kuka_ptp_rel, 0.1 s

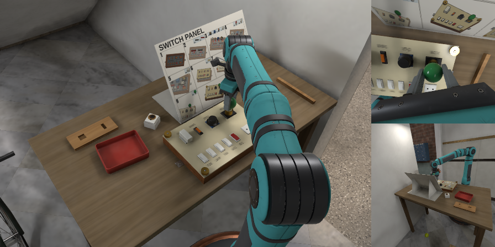R joints 50 -9 112 0 77 123, 379 -383 931, 0 0 -100, 13 -99 0, 43. Base. Camera -13 387 1710, 42 -55 -72, -78 -62 2

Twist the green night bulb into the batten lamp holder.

PTP_REL {A1 -0.02, A2 0.01, A3 0.00, A4 -0.02, A5 0.01, A6 5.09}
GRIP(34.1)
